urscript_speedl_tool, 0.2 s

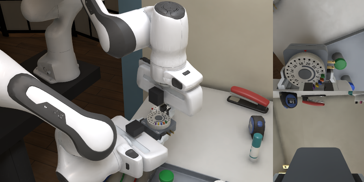R 29 625 720, 75 0 66, -66 0 75, 75. L 68 558 725, 0 100 0, 68 0 -73, 14. Camera 757, -1 56 83, 100 2 0

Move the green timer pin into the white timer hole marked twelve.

speedl(in_tool([0.000, 0.000, 0.000, 0.00, 0.00, 0.00]), a=5) # right
rq_move(50) # right
speedl(in_tool([-0.011, 0.015, 0.057, 0.05, -0.03, 0.07]), a=5) # left
rq_move(211) # left
